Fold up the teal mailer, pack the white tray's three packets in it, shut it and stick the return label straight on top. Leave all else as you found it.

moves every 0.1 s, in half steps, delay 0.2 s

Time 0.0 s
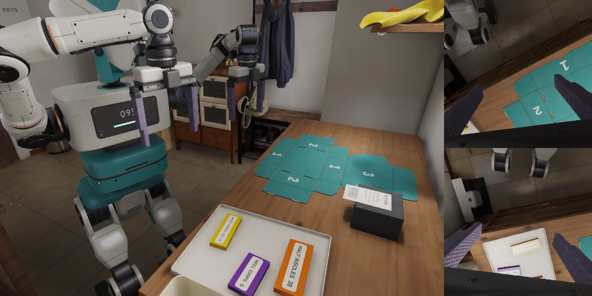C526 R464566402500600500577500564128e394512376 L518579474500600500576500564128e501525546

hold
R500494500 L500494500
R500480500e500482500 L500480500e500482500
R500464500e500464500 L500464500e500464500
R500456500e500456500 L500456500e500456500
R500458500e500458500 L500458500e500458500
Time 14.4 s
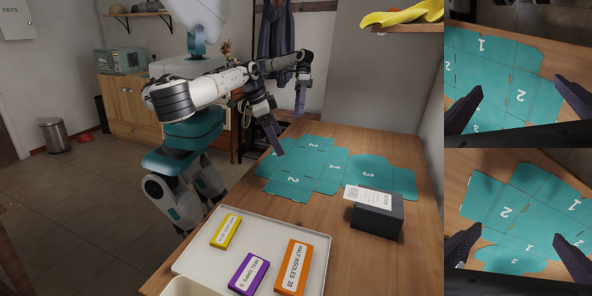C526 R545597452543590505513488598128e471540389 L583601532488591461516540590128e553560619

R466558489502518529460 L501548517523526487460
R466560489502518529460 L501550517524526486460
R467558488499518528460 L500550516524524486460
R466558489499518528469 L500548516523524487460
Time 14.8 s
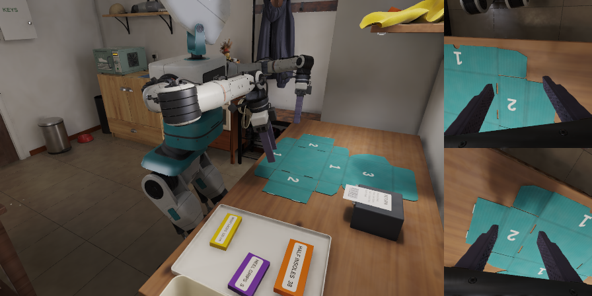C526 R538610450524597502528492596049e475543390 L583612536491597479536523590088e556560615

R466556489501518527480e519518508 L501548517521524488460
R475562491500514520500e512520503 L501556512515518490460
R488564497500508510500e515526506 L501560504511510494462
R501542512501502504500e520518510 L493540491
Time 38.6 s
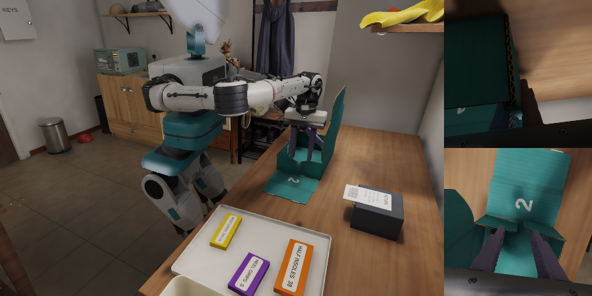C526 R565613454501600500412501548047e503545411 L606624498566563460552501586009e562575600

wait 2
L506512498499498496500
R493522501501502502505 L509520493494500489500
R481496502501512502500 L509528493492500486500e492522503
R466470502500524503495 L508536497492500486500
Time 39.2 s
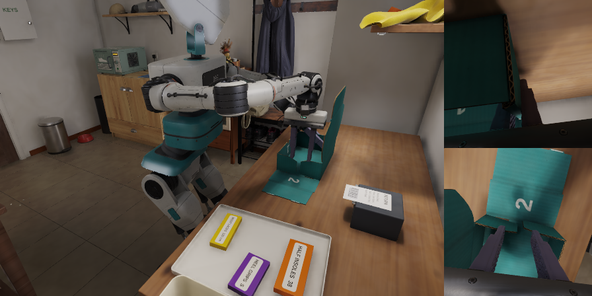C526 R565613454501600500412501548047e503545411 L606624498566563460552500586009e561576600

R465474484501542502500e474476477 L506542501
R473488465501560502483 L503544500
R474502457501568502500 L501546502
R475506456501568502490 L501544502
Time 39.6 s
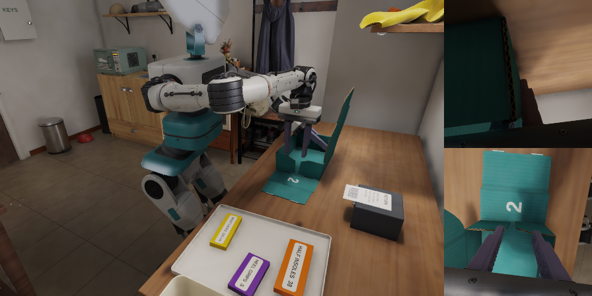C526 R559608452501600500427501568042e498541406 L607624497570556456553500585010e561577600

R479508450501566502500
R480514442501566502489e462498471
R482520432498568501500
R485524426500568500493 L501544502498498501510
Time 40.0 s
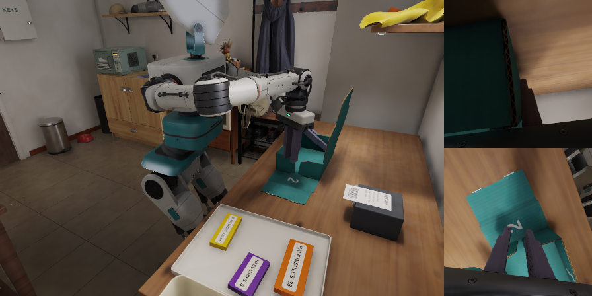C526 R552609440500600500476500597013e489541398 L607624497570556456553500585009e561577600

R485528423501566502500 L501544502498498501507
R483534424501564502495
R476554430498556501500
R467570439498544501500e457520478
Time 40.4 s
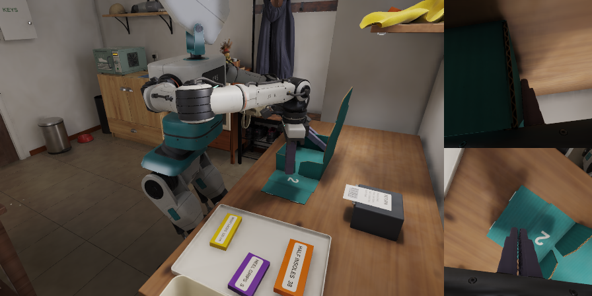C526 R548614425501600500521499598000e479544392 L607626497569558457553501585019e561577600

R477548465500524500500e472510487
R494516489500508500500e488506494
Re500502500
hold
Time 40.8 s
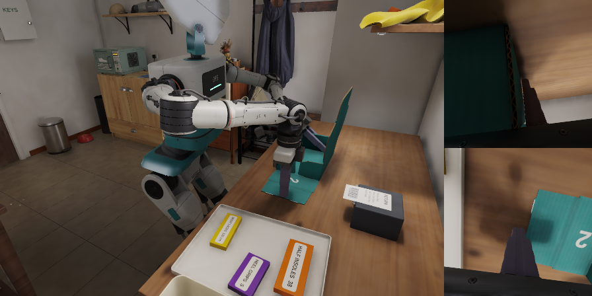C526 R543624415501600500546500589000e473547389 L607626497568560457553501585016e561577600

hold
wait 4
R503502500
hold
hold
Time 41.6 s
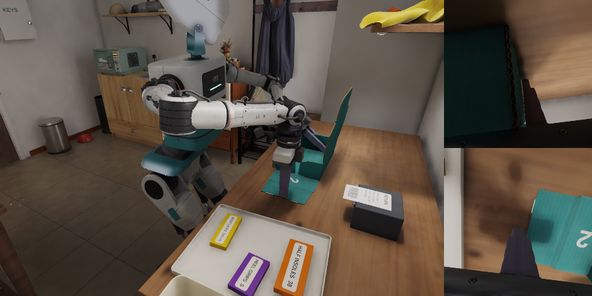C526 R543624415500600500546500589000e473547389 L607626497568560457553501585016e561577600

R500526500
R498546501500502500500
R505536509
R513514520
R514504514
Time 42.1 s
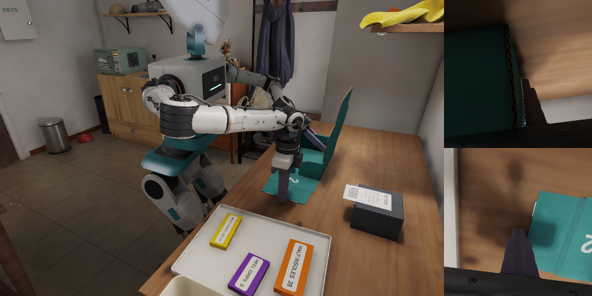C526 R542630416500600500547500588000e474550389 L607626497567560457553501585016e561577600

R508502507502500499500
R508496507502500483500
R509486508505500468500
R510476513512502457500
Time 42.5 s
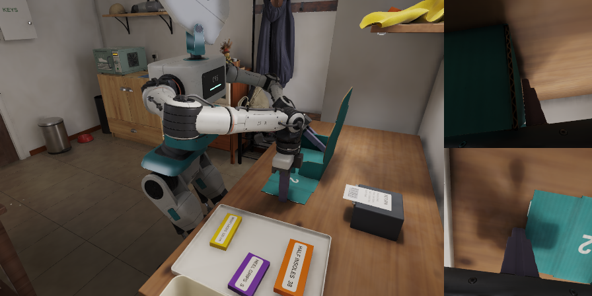C526 R543630417505600499548499588000e473550388 L607626497567560457553501585016e561577600

R511470514521504456500
R509472518532510460500
R512474521538516468527
R523470535531512475500e456502499
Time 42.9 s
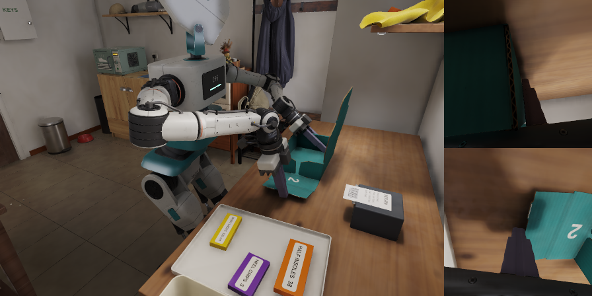C526 R544623419538591514549468581000e452553383 L607626497567560457553501585016e561577600

R538462552521504478540
R546458558512502480540
R545460551506504482540
R548464551502506486540
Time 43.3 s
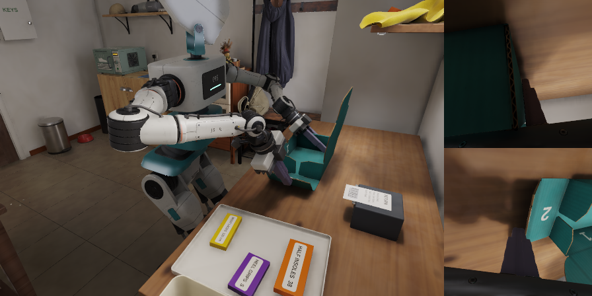C526 R550616427552583523546451574016e447553383 L607626497567560457553501585016e561577600

R552474553499508488530
R555484554496508488500
R555492551494508489493
R557498550490508490500 L504526499494500489500
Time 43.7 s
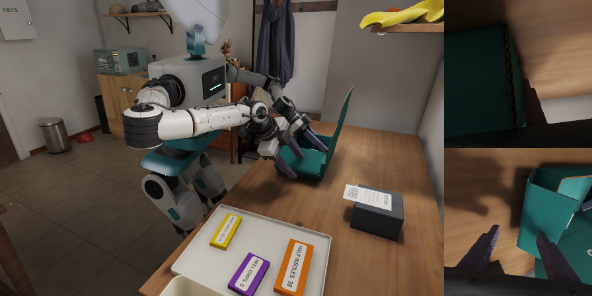C526 R560610439561577519545447572067e458552384 L607626497568560458552501585016e561577600

R556502545488510491486e584496526
R552508540486508496500e582494530
R543512532486506498500e573496532
R526510517
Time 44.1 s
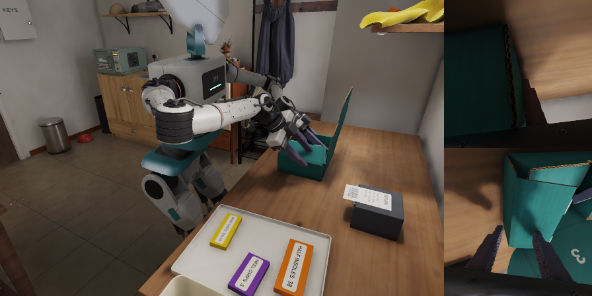C526 R572609449566574510546450574053e475551389 L607626497568560458552500585016e561577600

R511504507
hold
hold
R515522496483500501494
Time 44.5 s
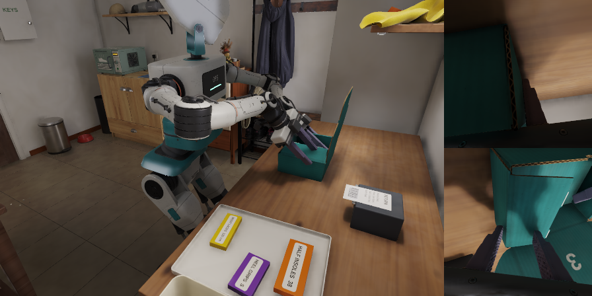C526 R575610452566575506547452575053e481551392 L607626497568560458552500585016e561577600

R527544492466500502489
R525558490454504503500
R517560489448506502482
R512562496446504499500e581516571
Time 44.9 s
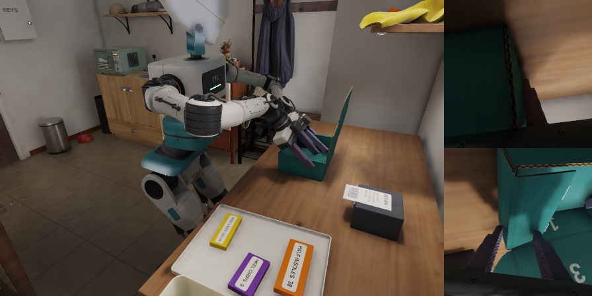C526 R578616449566573483549475584038e490552398 L607626497569560459552500586017e561577600

R511562494450502498495e572520568
R508542494470500498500
R502524496490500500478
R496514488
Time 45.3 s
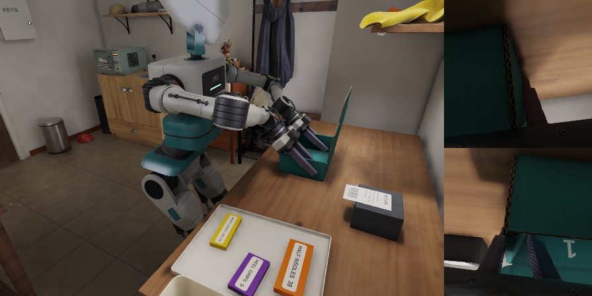C526 R579624448567564461551499586034e504555411 L607626498569560459551500586017e561577599

R493512485501500504490
R493508485499502506490
R494506489498502507490
R498506491497502505491
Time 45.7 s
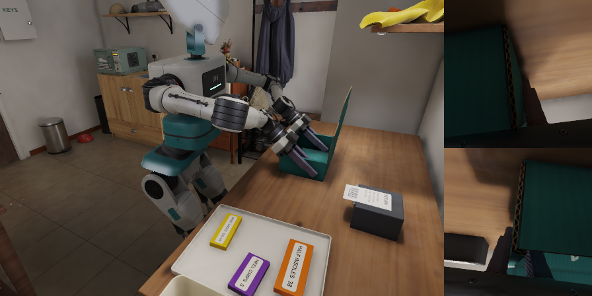C526 R578624447568563463550498587017e502555409 L607626497569560459552500586017e561577599

R501504492498502504482
hold
hold
hold
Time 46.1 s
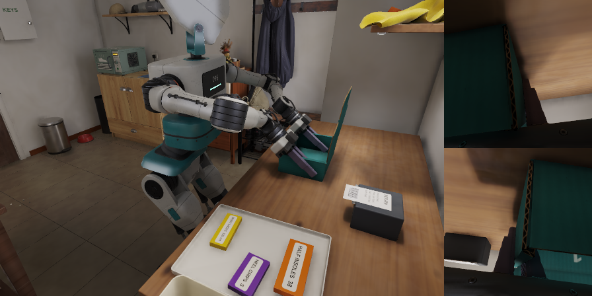C526 R577624446567564462550500587008e502554408 L607626497568560459552500586017e561577600

hold
R506512501496500495500 L507520499494498492500
R508520501494500489500 L508512501495494494500
R508528501493500485500 L508506501498496497500
R506536501492500486500 L509500498499498498484
R504540502
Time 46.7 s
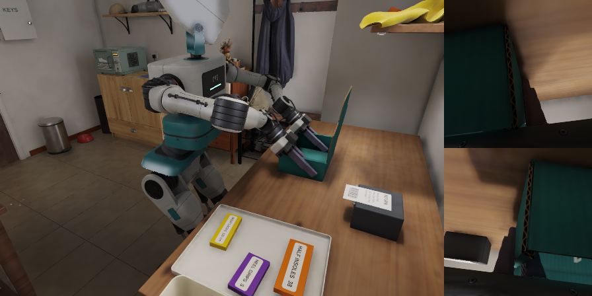C526 R578624445569560460550500587009e503556409 L607626498569561460550500587016e561577599

R501540502 L505500496
R501540502
hold
hold
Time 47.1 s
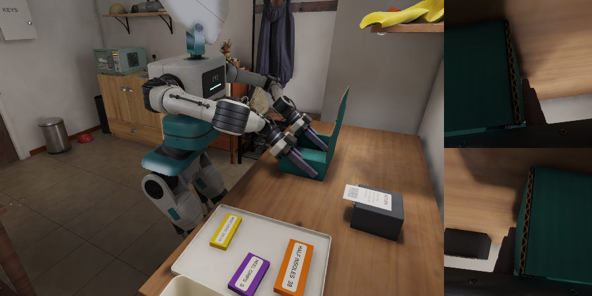C526 R578625445571557459550500587009e503557410 L608626498570560460549500587009e561577599

R501540502500500497510
R501540502500500497507
hold
hold
